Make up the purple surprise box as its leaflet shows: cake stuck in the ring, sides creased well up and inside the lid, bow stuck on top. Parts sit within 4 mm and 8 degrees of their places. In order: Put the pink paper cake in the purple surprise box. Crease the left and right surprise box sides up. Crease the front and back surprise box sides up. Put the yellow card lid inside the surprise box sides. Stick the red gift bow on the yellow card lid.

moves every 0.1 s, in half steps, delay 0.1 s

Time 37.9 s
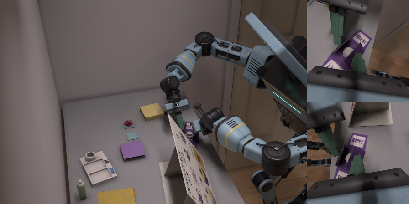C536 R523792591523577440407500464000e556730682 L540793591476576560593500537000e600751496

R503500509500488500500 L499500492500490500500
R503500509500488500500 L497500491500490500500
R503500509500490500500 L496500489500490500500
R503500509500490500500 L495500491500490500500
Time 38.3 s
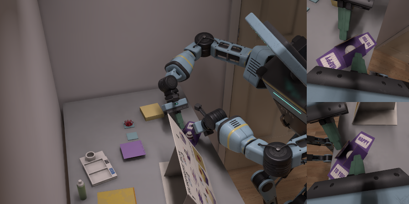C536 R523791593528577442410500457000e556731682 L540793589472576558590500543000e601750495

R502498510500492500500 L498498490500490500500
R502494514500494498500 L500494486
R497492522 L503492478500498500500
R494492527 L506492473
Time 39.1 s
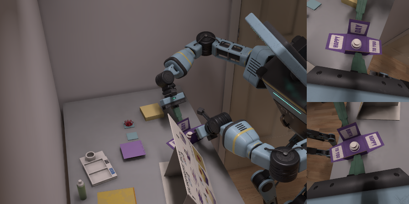C536 R522790603531577444412500452000e559731686 L541792579469576557588500548000e604748486

R471510518 L527508480
R454508497 L548508505
R436508466500500502500 L564508534498500498500
R428510441 L570508557
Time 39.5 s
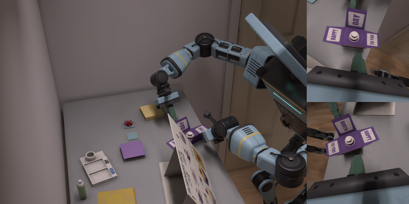C536 R514792605531576444412500452000e557732684 L549794577469576557588500548000e608749480

R435514420499500506500 L565512580501500494500
R449516405498500512500 L549516594502500488500
R474518401493500517500 L526516599506500485500
R496518404491500519500e488516462 L504518594511500483500e472518577
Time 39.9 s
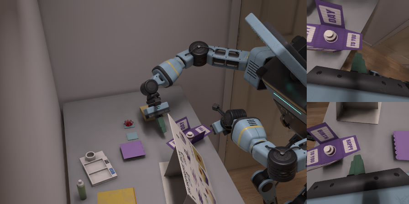C536 R501794587527577443413495451000e548734665 L561796595474578557587494548000e603750488

R509516427490502515500 L491514572510500487500e483518560
R514510449491502509500 L489510547509500491500e492522539
R508506475495500505500 L492504523
L497500508
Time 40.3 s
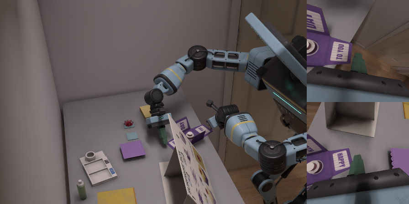C536 R503798572520576438414483452000e546737659 L560799609481576563586482548000e599755502

hold
hold
hold
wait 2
R511504492500492500500 L491510507500488500500
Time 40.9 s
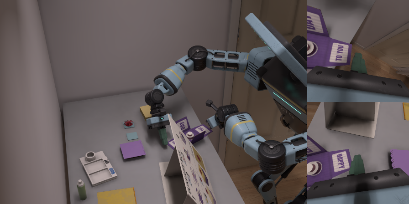C536 R503798572520576438414483452000e546737659 L560799610480575563586483548000e599755503

R522508485500484500500 L482520511500478500500
R522512487500484500500 L485520508500484500500
R515512492500490500500 L491516503500492500500
R507512497 L496510499
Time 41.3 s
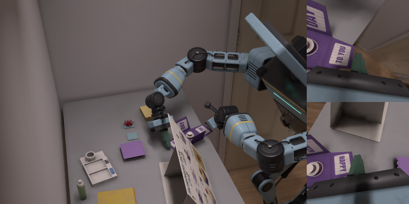C536 R507800570526576440419483444000e545738656 L557803611474575560580483557000e599757505

R504510501500498500500
R502506502
hold
hold
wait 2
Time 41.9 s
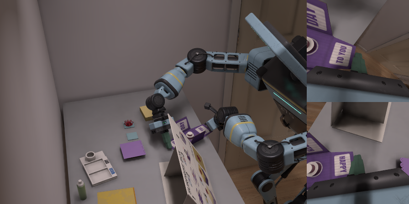C536 R508801570526576440420483443000e545739656 L557804611473575560580483557000e599757505

R502502502 L498500500
R504500503 L496500497
R505500505 L496500497
L496500497
R502500502
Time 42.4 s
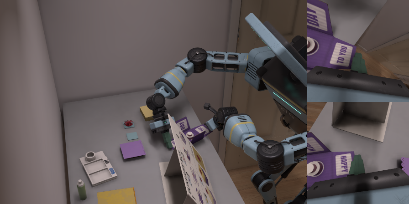C536 R508801571526576440420483443000e545739657 L556804611474575560580482557000e599757505

R502500500 L496500497
hold
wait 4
R502498502 L498498498
R502492502 L498492498
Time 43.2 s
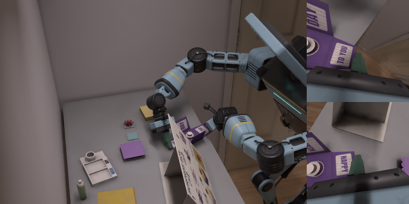C536 R508801570526576440420482443000e545739657 L556804611474575560580482557000e599757505

R502486500 L496488497
R504484501 L496484497
R504484503 L494482497
R505482505 L493480495
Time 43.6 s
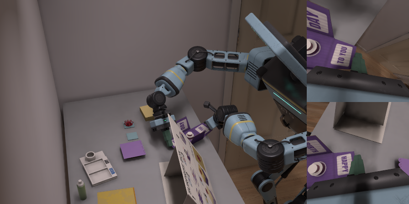C536 R509798571526576440420482443000e546737658 L556801611474575560580482557000e599756505

R507480505 L493480495
R507482505 L493480493
R506488503 L495488495
hold
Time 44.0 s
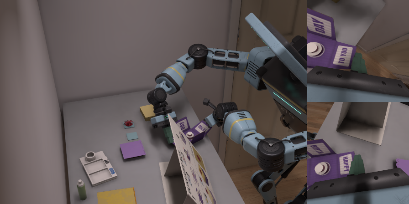C536 R510794571526576440420482443000e546735659 L555797610474575560580482557000e598754504

hold
hold
hold
R496512497503500496500 L502512502497500504500
R493524495505500493500 L505522505495500507500
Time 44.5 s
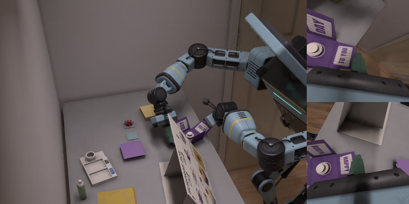C536 R510794571526576440420483443000e546735660 L555797610473575560580483557000e598754504

R493530495505500491500 L507526505493500509500
R493526495508500489500 L506522503492500511500
R496518497508500489500 L504516503492500511500e497492508
R500512498508500489500 L502510500492500511500
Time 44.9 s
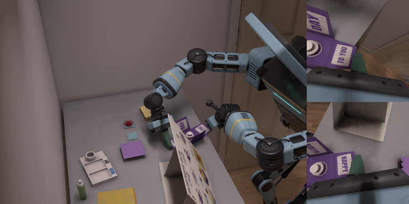C536 R508799570532576444419492442000e545738653 L556802611468576556581492558000e598755506

R502504500507500491500 L498502500493500509500
R502496500505500493500 L498496500495500507500
R504488503 L496488497
R504484503 L496484497
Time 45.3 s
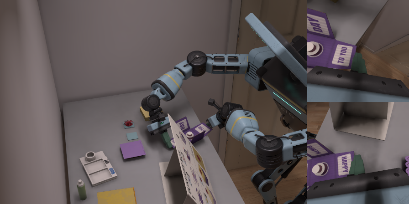C536 R509799570537577447418500442000e544738649 L556801611463576553581499558000e597752507

R503480505 L495480495
R507480505 L493478495
R509478505 L491476493
R511476508 L491476493
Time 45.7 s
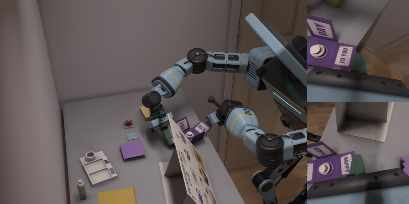C536 R510795571537577447418499442000e544735652 L555797610463576553581499558000e597749506

R511476510 L487478492
R513476510 L485478490
R517480511 L484478487
R518482513 L482480487
